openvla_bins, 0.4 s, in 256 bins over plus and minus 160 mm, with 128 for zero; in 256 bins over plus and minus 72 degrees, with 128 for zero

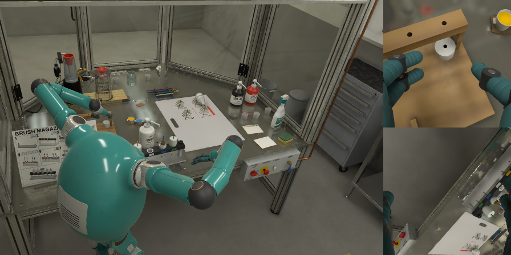R 74 195 1442, -41 55 73, -81 -59 -1, 126, tips 0 -75 146, 12 74 147, -12 74 147. L -570 -71 2050, -4 24 97, 99 12 1, 58, tips 0 38 145, 12 -37 147, -12 -36 146. Base. Camera 1334, 11 -81 -58

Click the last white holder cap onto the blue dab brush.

128 128 128 128 128 128 255 128 128 128 128 128 128 128 128 128 125 142 148 128 128 128 118 128 128 128 128 128 128 128 128 128 128 128 128
